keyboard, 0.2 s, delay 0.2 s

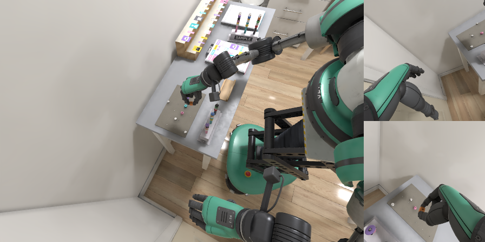R -19 580 330, -3 100 -9, -98 -1 20, 2, tips 15 34 125, 16 58 126, 7 45 66, -10 41 59, -22 41 54. L 42 521 -38, 0 100 0, 98 0 -22, 96, tips 15 12 123, 21 -106 124, 4 -106 125, -13 -107 122, -28 -104 102. Base. Camera 1537, -9 92 39, 100 10 0

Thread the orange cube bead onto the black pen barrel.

R> d36 r6 s1 q3 x2
